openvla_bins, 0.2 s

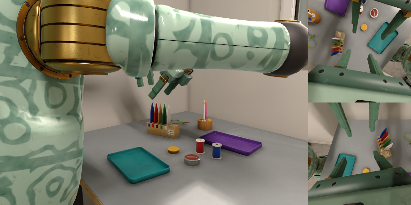R 22 -32 762, -54 66 52, 57 -17 80, 81. L -29 -71 812, 17 98 7, -58 16 -80, 51. Camera 1097, -2 -98 -19

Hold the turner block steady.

147 127 161 120 131 119 188 143 124 152 132 127 134 118
